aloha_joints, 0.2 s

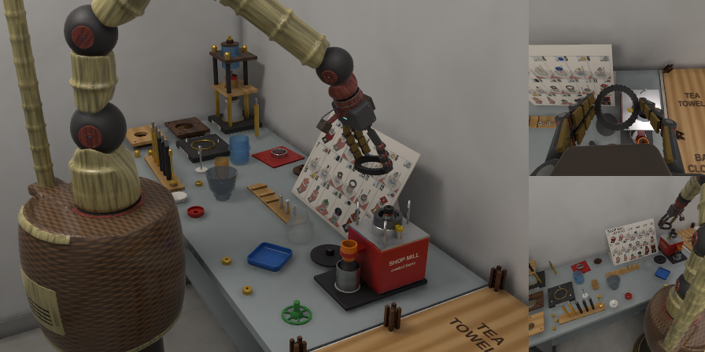R joints 51 3 36 88 28 33 -55, 491 -463 293, 43 -13 -89, -31 -95 -1, 89. Torso joints 260. Camera -686 -1222 907, 65 62 -43, 69 -73 -2
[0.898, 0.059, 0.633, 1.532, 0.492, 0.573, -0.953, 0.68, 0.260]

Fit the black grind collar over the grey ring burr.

[0.974, 0.113, 0.640, 1.479, 0.517, 0.580, -1.022, 0.60, 0.260]
